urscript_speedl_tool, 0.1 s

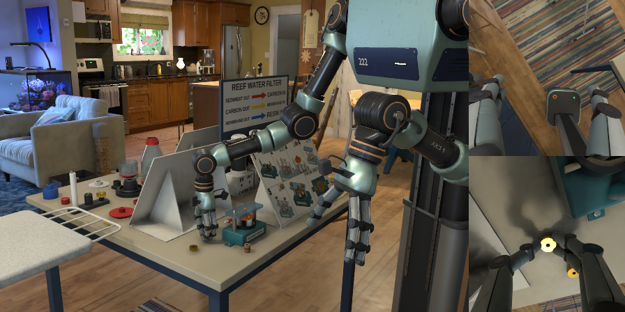R -91 566 1219, 0 100 0, 54 0 -84, 16, tips 0 -17 145, 12 16 147, -12 16 146. L 177 324 689, -33 94 -10, -31 0 95, 126, tips 0 75 145, 12 -74 147, -12 -74 147. Base. Camera 1386, 0 25 97, 100 -1 0

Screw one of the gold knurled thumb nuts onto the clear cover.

speedl(in_tool([0.010, 0.005, -0.107, 0.01, -0.01, -0.52]), a=5) # right
rq_move(254) # right
set_thumb([0.000, 0.000, 0.000]) # right
set_index([0.000, 0.000, 0.000]) # right
set_middle([0.000, 0.000, 0.000]) # right
speedl(in_tool([0.000, 0.000, 0.000, 0.00, 0.00, 0.00]), a=5) # left
rq_move(0) # left
set_thumb([0.000, 0.000, 0.000]) # left
set_index([0.000, 0.000, 0.000]) # left
set_middle([0.000, 0.000, 0.000]) # left
set_base([0.000, 0.000, 0.00])
